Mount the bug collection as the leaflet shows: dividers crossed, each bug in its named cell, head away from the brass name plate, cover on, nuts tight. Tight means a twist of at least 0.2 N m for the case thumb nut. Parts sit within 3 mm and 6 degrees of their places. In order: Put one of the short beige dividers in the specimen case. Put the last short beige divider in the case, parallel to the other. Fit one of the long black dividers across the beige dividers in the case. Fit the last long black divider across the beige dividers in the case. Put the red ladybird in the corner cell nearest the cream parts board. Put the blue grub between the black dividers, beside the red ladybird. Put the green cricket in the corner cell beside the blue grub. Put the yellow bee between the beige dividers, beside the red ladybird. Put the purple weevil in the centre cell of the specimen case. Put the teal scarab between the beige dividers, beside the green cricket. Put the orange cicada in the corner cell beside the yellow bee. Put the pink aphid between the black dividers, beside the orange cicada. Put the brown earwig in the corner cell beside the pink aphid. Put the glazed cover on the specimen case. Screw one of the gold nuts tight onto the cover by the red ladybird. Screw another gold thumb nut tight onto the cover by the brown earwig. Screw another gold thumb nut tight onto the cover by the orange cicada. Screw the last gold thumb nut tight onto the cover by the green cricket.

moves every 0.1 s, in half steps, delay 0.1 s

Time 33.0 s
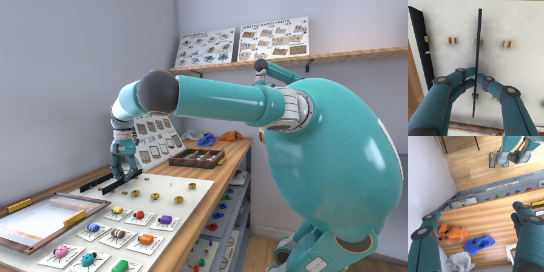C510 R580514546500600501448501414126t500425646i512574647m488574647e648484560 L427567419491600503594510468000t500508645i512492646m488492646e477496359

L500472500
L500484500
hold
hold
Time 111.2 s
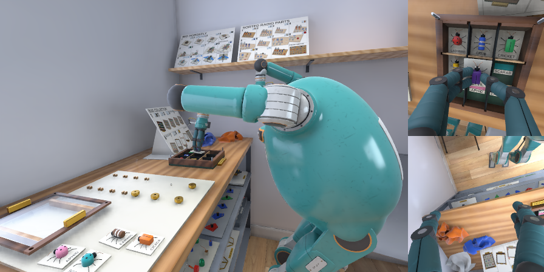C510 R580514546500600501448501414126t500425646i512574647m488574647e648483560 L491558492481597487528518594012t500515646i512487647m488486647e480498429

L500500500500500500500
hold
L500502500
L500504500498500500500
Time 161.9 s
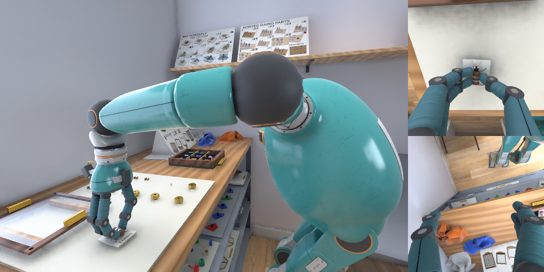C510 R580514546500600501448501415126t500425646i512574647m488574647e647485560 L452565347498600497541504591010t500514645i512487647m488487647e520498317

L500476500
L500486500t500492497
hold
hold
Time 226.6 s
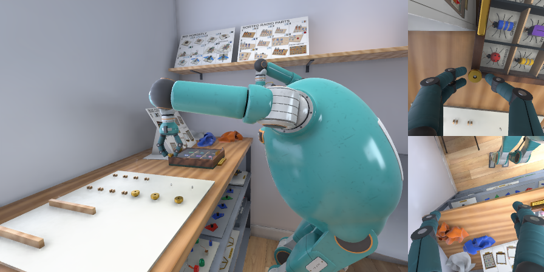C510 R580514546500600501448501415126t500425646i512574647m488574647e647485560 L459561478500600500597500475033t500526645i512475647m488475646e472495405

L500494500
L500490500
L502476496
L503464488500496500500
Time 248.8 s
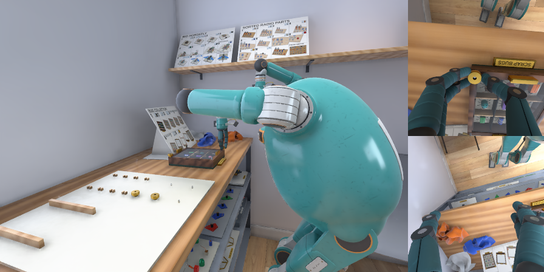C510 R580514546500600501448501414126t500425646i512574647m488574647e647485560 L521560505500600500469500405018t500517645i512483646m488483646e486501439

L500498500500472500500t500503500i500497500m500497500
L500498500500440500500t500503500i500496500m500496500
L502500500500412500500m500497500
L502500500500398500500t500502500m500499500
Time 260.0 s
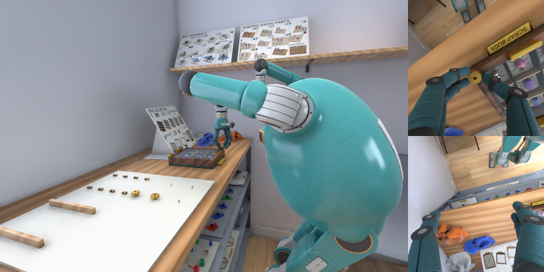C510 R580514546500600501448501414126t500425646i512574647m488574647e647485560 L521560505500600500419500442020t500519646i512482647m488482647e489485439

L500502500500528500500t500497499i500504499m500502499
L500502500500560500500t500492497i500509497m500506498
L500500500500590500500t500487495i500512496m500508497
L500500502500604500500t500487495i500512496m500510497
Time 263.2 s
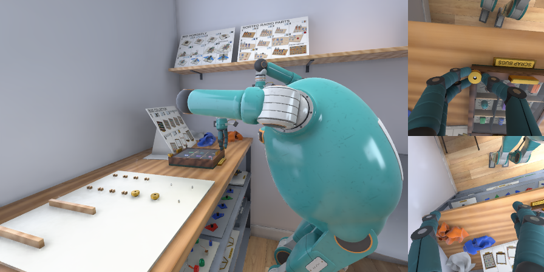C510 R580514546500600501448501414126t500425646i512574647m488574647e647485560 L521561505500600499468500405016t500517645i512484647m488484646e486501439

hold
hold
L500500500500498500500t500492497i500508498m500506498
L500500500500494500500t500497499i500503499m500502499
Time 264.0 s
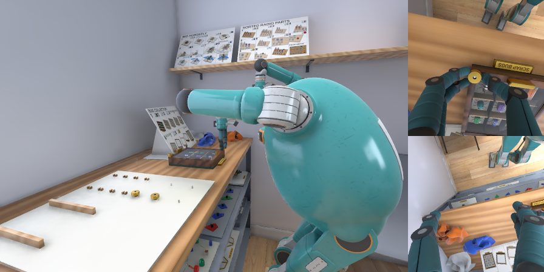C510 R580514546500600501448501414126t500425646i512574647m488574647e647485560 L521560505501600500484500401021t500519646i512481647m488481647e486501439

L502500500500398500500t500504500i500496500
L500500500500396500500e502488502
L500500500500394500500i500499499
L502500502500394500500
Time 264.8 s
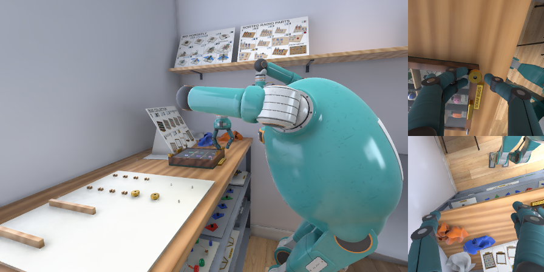C510 R580514546500600501448501414126t500425646i512574647m488574647e647485560 L522560505500600501599500484029t500524646i512477646m488478647e486498439

L500500502500394500500
L498500500498394500500e504488504
L500500500500394500500
L500500502500394500500
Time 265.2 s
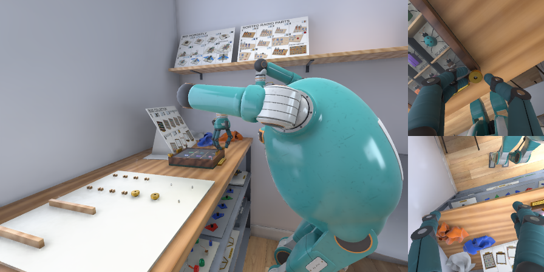C510 R580514546500600501448501415126t500425646i512574647m488574647e647485560 L522560506500600500580500559029t500524646i512477646m488478647e487496440

L498500502500394498500
L498500500500394498500
L498500500500396500500e504484502
L498500500500396500500
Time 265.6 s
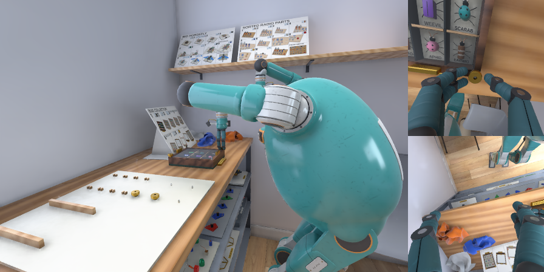C510 R580514546500600501448501414126t500425646i512574647m488574647e647485560 L521560506500600500514500599029t500524646i512477646m488478647e487494440

L498500500500394500500
L498500500498394500500
L500500498498394498500
L500500498500394498500
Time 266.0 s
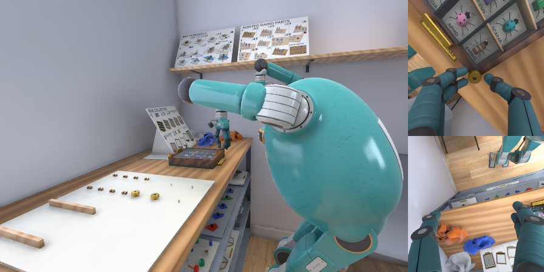C510 R580514546500600501448501414126t500425646i512574647m488574647e647485560 L521560506500600499439500579029t500524646i512477646m488478647e488491440

L498498498500394500500
L500500498500394500500
L500500500500394500500
L500500498500394500500e506478499
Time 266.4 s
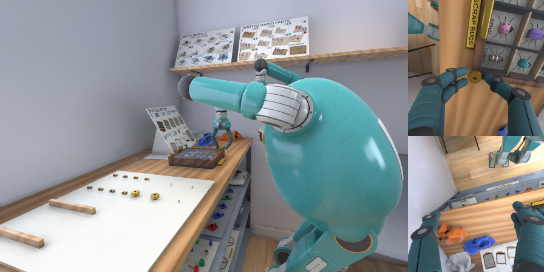C510 R580514546500600501448501414126t500425646i512574647m488574647e647485560 L521560505500600500402500522029t500524646i512477646m488478647e488489440

L500500498500394500500
L502500498500402498500
L500500500500438498500
hold
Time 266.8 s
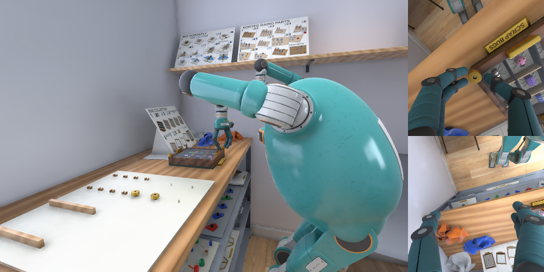C510 R580514546500600501448501415126t500425646i512574647m488574647e647485560 L521560505500600500418500442029t500524646i512477646m488478647e489485440

L500500500
hold
Lt500495500i500504500m500504500
L500500500500502502500m500505500
L500502500500504502500t500495500i500504500m500505500
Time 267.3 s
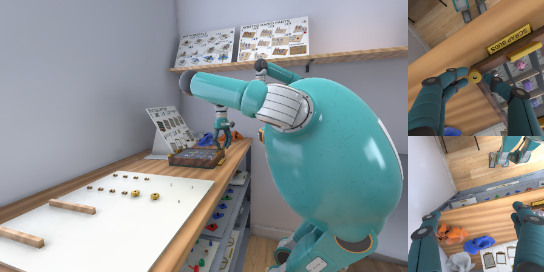C510 R580514546500600501448501414126t500425646i512574647m488574647e647485560 L521560505500600500421500439025t500521646i512479646m488479647e489485439

L500502500500504500500t500495500i500504500m500505500
L500502500500506500500t500495500i500504500m500501500
L500500500500514500500t500500499i500505500
L500500500500528500500t500488495i500508497m500510496
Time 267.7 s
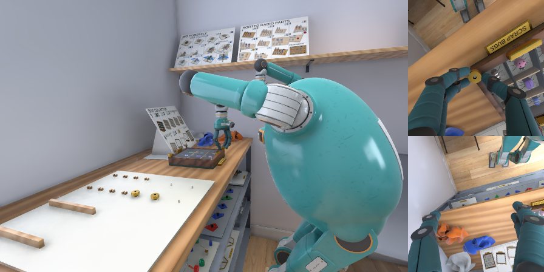C510 R580514546500600501448501414126t500425646i512574647m488574647e647485560 L521560505500600500418500443019t500518646i512482647m488482647e489485440

L500502500500558500500t500477488i500516493m500519492
L500500500500586500500t500476489i500516493
L500500502500600500500m500518493
L500500502500602500500
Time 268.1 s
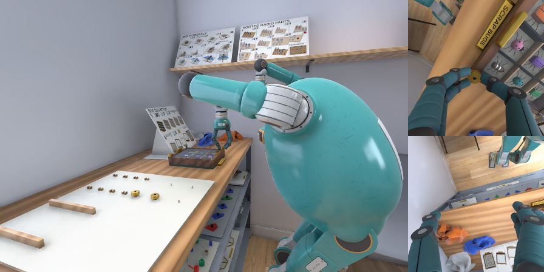C510 R580514546500600501448501414126t500425646i512574647m488574647e647485560 L521560505500600500401500489015t500516645i512484646m488484646e489487439

L500500502500602502500t500478490
L502500500500602502500
L502500500500602500500
L502500500500602500500t500477489i500517493m500519493e498506498
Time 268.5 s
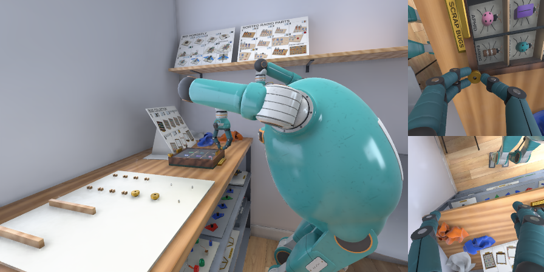C510 R580514546500600501448501415126t500425646i512574647m488574647e647485560 L521560506500600500421500561015t500516645i512484646m488484646e488490440

L502498500500602500500t500474486i500520491m500521491
L502500500500602500500t500471484i500522490m500523490
L502500498502602500500t500470483i500523490m500524489
L502498498502602500500
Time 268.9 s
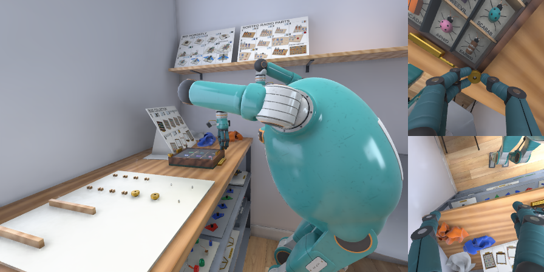C510 R580514546500600501448501415126t500425646i512574647m488574647e647484560 L521561506500600500476500597015t500516645i512484646m488484646e488493440

L502498498500602502500
L502500498500602502500
L500500498500602500500
L500498498500602500500
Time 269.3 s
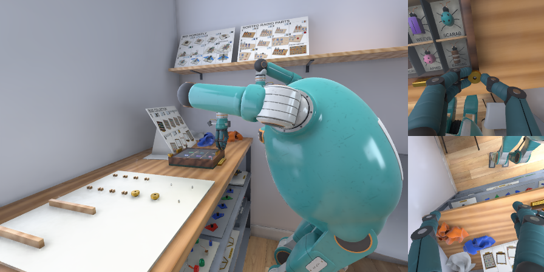C510 R580514546500600501448501414126t500425646i512574647m488574647e647484560 L522561506500600500558500581015t500516645i512484646m488484646e487495440

L500498498500600500500
L500498496500600500500e498502498
L500498496502602500500
L498498498502598500500
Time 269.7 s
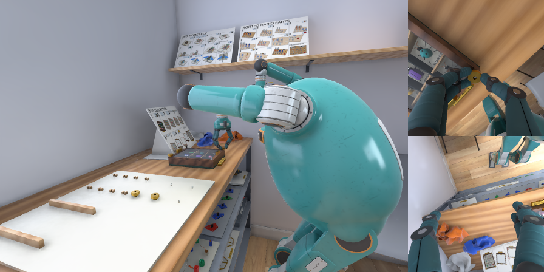C510 R580514546500600501448501414126t500425646i512574647m488574647e647485560 L522561505500600500598500519015t500516645i512484646m488484646e487497440

L498498498500576500500
L498498498500554500500
L498498498500544500500
L498498498500542500500
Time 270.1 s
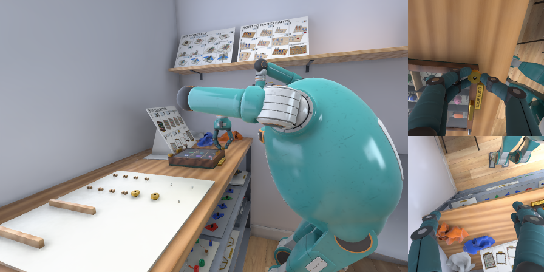C510 R580514546500600501448501415126t500425646i512574647m488574647e647485560 L522561505500600500596500471015t500516645i512484646m488484646e486498440

L498498498500542500500
L498498498500540500500
L498498498500530500500
L498498498500520500500
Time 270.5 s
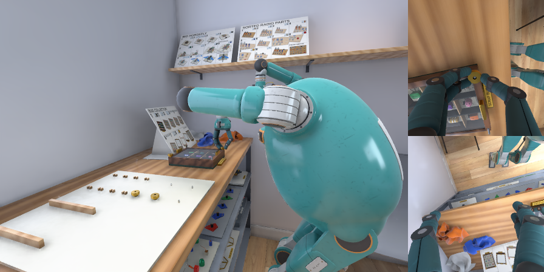C510 R580514546500600501448501415126t500425646i512574647m488574647e647485560 L522561505500600500582500443015t500516645i512484646m488485646e486499440

L498498498500516500500
L498498500500514500500
L498498500500514500500
L498498498500514500500
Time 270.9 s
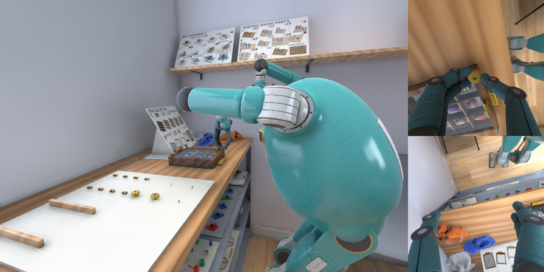C510 R580514546500600501448501414126t500425646i512574647m488574647e647485560 L522561505500600500573500432015t500516645i512484646m488485646e486499440

L498498498500514500500
L498498500500514500500
L500500500500500500500
hold
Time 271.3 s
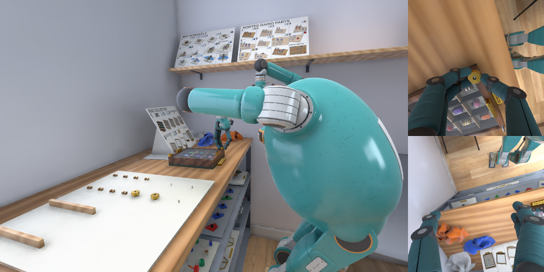C510 R580514546500600501448501414126t500425646i512574647m488574647e647485560 L522561505500600500567500426015t500516645i512484646m488484646e486500440

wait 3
Lt500473485i500520490m500522490
Lt500487495i500510497m500510497
Lt500501500i500499500m500499500
Lt500502500i500498500m500498500
Lt500503500i500498500m500497500
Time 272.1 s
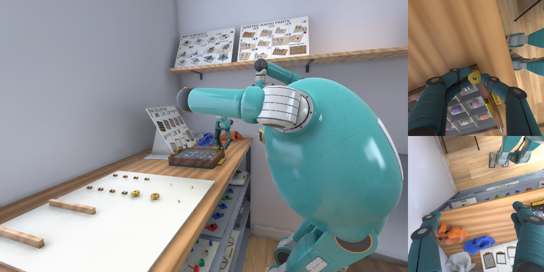C510 R580514546500600501448501414126t500425646i512574647m488574647e647485560 L522560505500600500569500428018t500518645i512483646m488483647e486500440

Lt500503500i500497500m500497500
Lt500506500i500494500m500494500
Li500493500m500494500
Lt500504500i500496500m500496500
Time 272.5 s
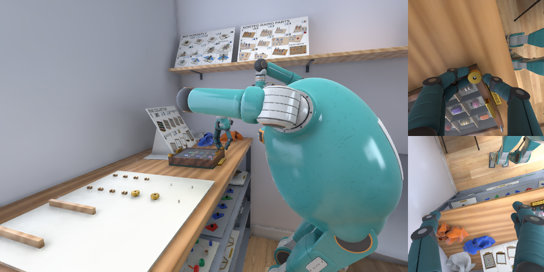C510 R580514546500600501448501414126t500425646i512574647m488574647e647485560 L522561505500600500569500428028t500523645i512478646m488478647e486500440

hold
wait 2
L500498500
L500496500
L500492500
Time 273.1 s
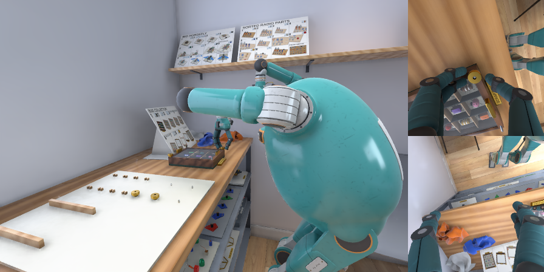C510 R580514546500600501448501414126t500425646i512574647m488574647e647485560 L522560505500600500569500428033t500525645i512475646m488476647e486500440

L498482496
L497468494
L490460481500488500500
L478456462500472500500
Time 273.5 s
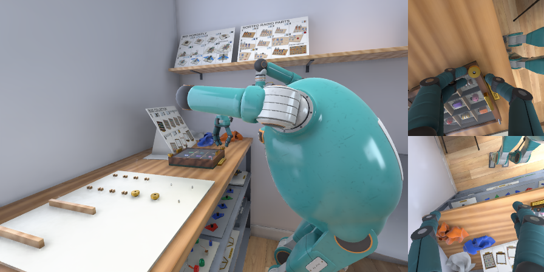C510 R580514546500600501448501415126t500425646i512574647m488574647e647485560 L521555504500600500570500428033t500525645i512475646m488476647e486497439

L466464437500456500500
L456478420500442500500
L451490410500434498500
L451496408498434498500
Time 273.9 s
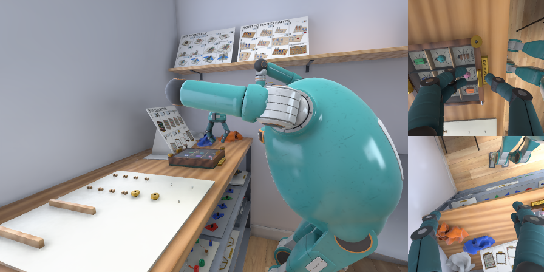C510 R580514546500600501448501414126t500425646i512574647m488574647e647485560 L513549489500600501591500458033t500525645i512475646m488476647e479493426

L450500406498434500500e472486400
L448502407498434500500
L448500407500432500500
L448500407500432498500
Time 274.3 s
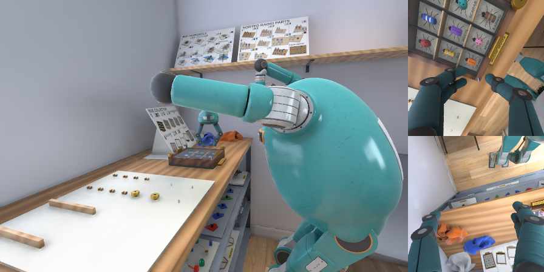C510 R580514546500600501448501414126t500425646i512574647m488574647e647485560 L502549469500600500600500507033t500525645i512475646m488476647e472491404

L448500407498434498500
L448500407498434500500
L451500408498434500500e521484391
L451500408498434500500
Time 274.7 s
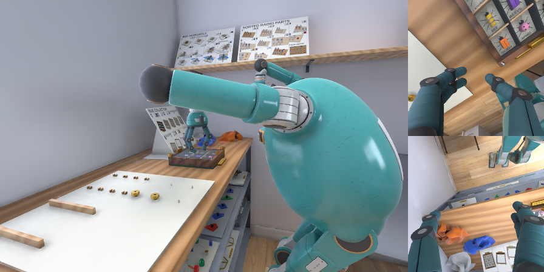C510 R580514546500600501448500415126t500425646i512574647m488574647e647485560 L491549448500600501583499555033t500525645i512475646m488476647e472490379

L448500407500434500500
L448502407500434498500
L448498407498434500500
L448500407498434500500
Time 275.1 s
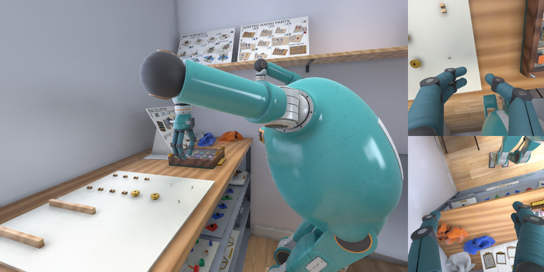C510 R580514546500600501448501414126t500425646i512574647m488574647e648484560 L480549428501600501546499589033t500525645i512475646m488476647e480488355

L448500407500434500500
L448500407500432500500
L449506411498434500500
L451514412498436500500
